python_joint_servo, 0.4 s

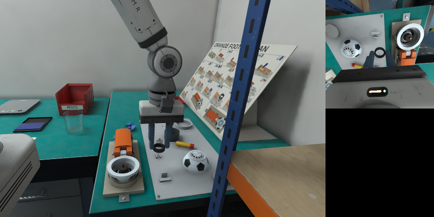R joints 86 27 119 0 34 -86, 88 -451 89, 0 0 -100, 0 100 0, 33. Torso joints 496. Base. Camera -334 -360 359, 91 -20 -36, -20 -98 5
arm.servo_j([1.507, 0.476, 2.082, -0.002, 0.587, -1.509])
arm.gripper.move(0.033)
torso.move(0.496)
base.move(0.000, 0.000, 0.000)

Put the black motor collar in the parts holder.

arm.servo_j([1.496, 0.640, 2.012, 0.001, 0.486, -1.500])
arm.gripper.move(0.000)
